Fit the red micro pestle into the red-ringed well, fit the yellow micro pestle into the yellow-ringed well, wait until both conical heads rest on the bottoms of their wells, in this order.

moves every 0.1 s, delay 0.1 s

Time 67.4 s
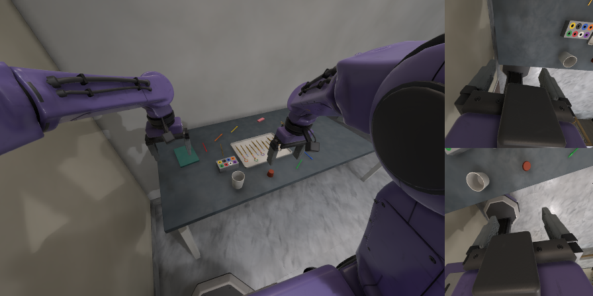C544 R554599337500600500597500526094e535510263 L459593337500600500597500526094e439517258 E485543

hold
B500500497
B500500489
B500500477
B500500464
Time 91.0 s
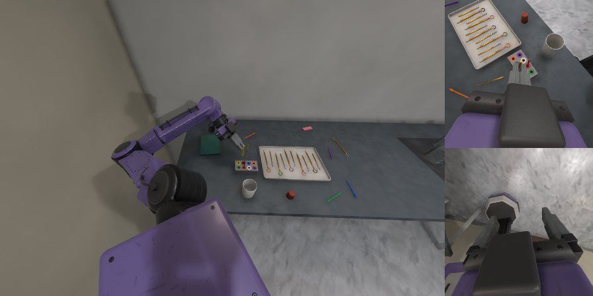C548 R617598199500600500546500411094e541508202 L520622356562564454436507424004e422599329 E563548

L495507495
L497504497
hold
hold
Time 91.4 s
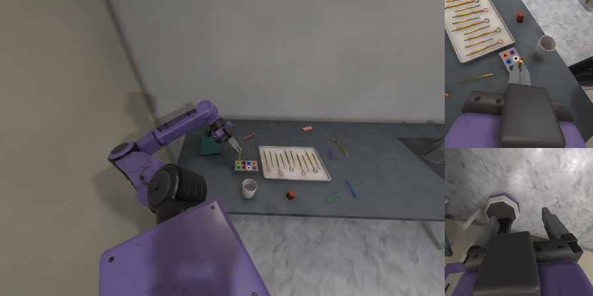C548 R617598199500600500546500411094e541508202 L518624354561563451437500422004e421599328 E563548

L500500500
hold
L500501500
L500503501
L500506501500499500500
L500507501
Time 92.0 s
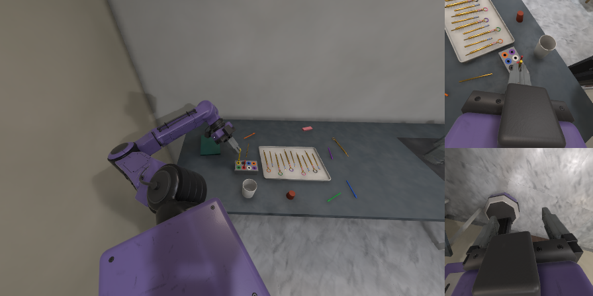C548 R617598199500600500546500411094e541508202 L518625354561563451437500422004e421599327 E563548

L500509500
L500509500
L500510500
L500511500
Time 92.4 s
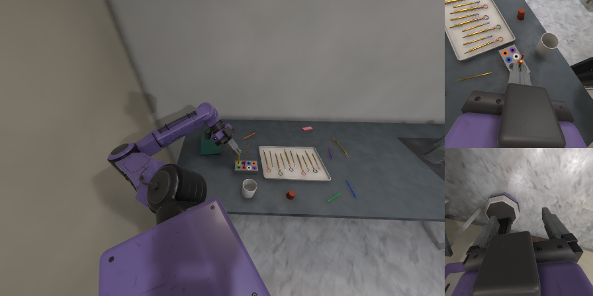C548 R617598199500600500546500411094e541508202 L518628355561563452438500422004e420600327 E563548

L500511500
L500511500
L500511500
L500511500
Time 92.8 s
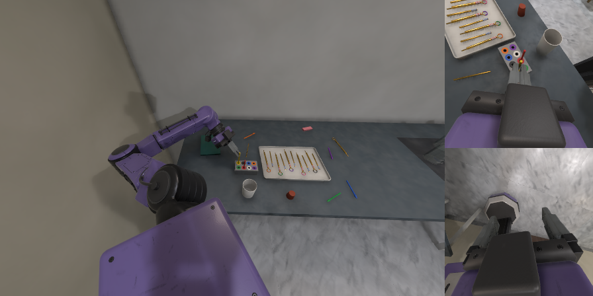C548 R617598199500600500546500411094e541508202 L518632355561563452438500422004e421601326 E563548

L500510500
L500508500
L500505500
L500503500
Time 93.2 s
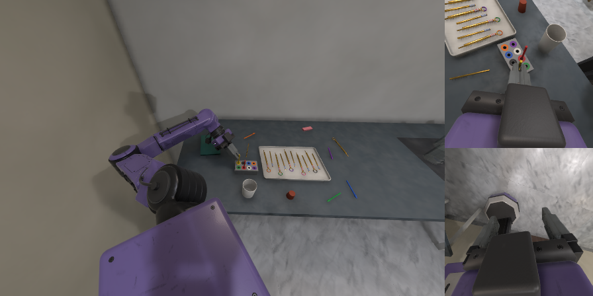C548 R617598199500600500546500411094e541508202 L518635355561563452438500422004e421602326 E563548

hold
L500501500
hold
hold
L500500500500500500515
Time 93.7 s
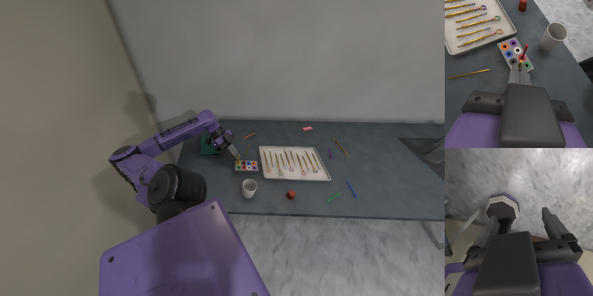C548 R617598199500600500546500411094e541508202 L518635355561563452438500421004e421602326 E563548

L500500500500500500514
hold
hold
hold
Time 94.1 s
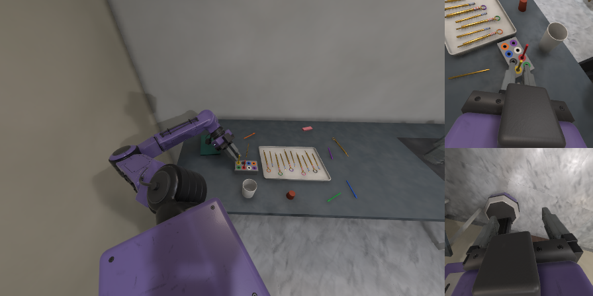C548 R617598199500600500546500411094e541508202 L518636355561563452438500421018e421602326 E563548

hold
hold
hold
hold
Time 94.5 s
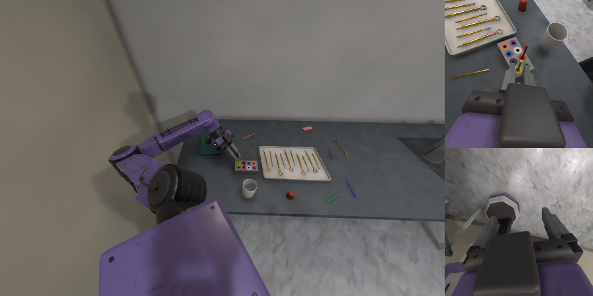C548 R617598199500600500546500411094e541508202 L518636355561563452438500421018e421602326 E563548

hold
hold
hold
hold
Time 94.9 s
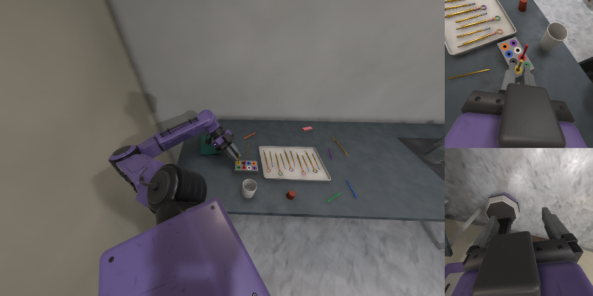C548 R617598199500600500546500411094e541508202 L518636355561563452438500421018e421602326 E563548

hold
hold
hold
hold
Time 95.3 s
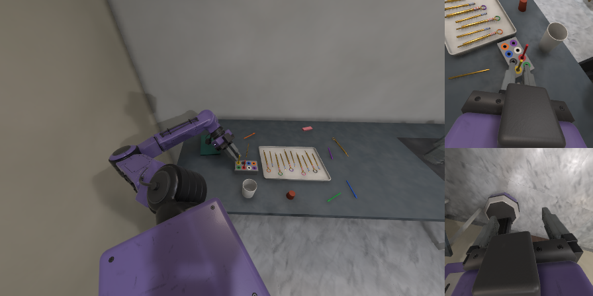C548 R617598199500600500546500411094e541508202 L518636355561563452438500421018e421602326 E563548

hold
hold
L496496502
L492490506
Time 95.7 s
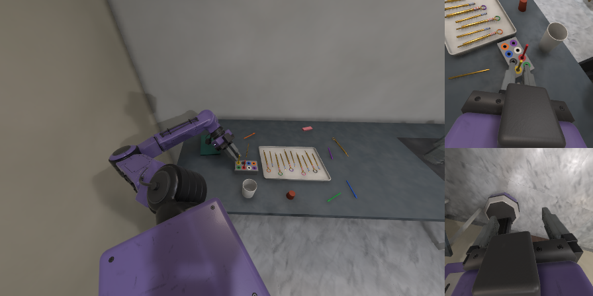C548 R617598199500600500546500411094e541508202 L518636355561563452438500421018e421602326 E563548

L483479513
L477468518
L473460521e496487502
L473458521e498487504
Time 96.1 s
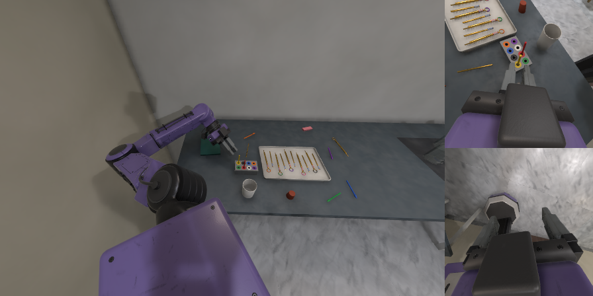C548 R617598199500600500546500411094e541508202 L511626360561563452438500421018e419599326 E563548

L476461518e499488505
L481467515499501500540e500488506
L487477510499501500540e500491505
L492485507500500500533
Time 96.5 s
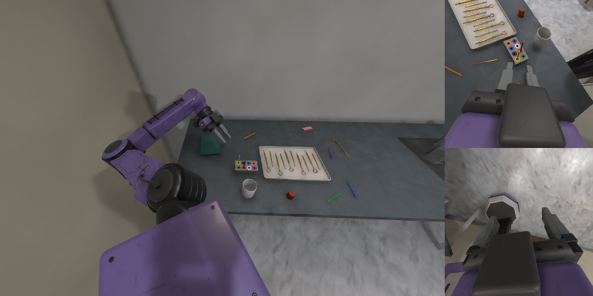C548 R617598199500600500546500411094e541508202 L504614366561562451438500422056e419595327 E563548

L496492503
hold
hold
L500500500
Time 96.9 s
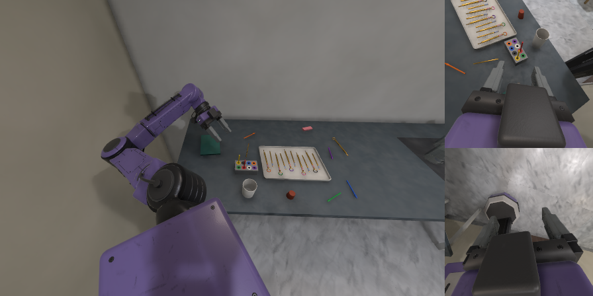C548 R617597199500600500546500411094e541508202 L503612367561563452438500421060e419594328 E563548

hold
hold
hold
hold
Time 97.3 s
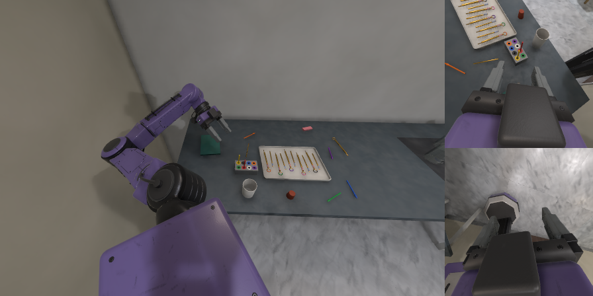C548 R617597199500600500546500411094e541508202 L503612367561563452438500421060e419594328 E563548

hold
hold
hold
hold
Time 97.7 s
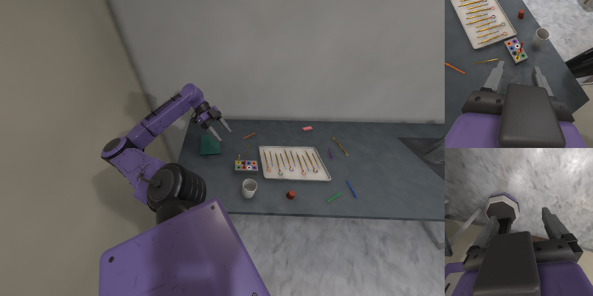C548 R617597199500600500546500411094e541508202 L503612367561563452438500421060e419594328 E563548

hold
hold
hold
hold
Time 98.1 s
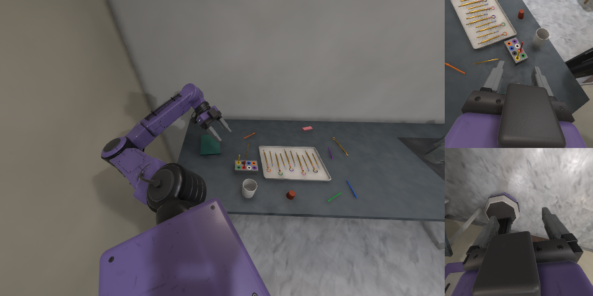C548 R617597199500600500546500411094e541508202 L503612367561563452438500421060e419594328 E563548

hold
hold
hold
hold
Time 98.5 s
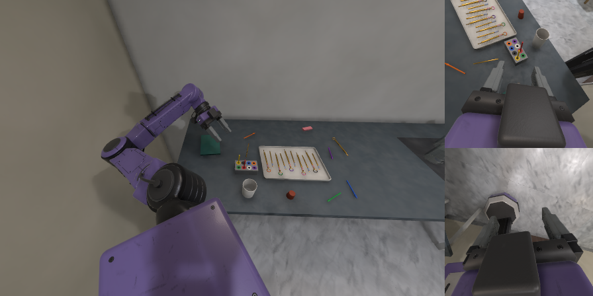C548 R617597199500600500546500411094e541508202 L503612367561563452438500421060e419594328 E563548

hold
hold
hold
hold
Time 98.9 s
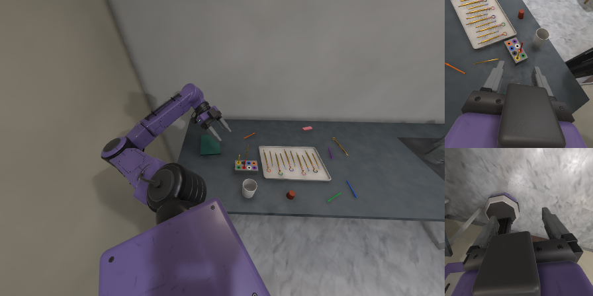C548 R617597199500600500546500411094e541508202 L503612367561563452438500421060e419594328 E563548

done
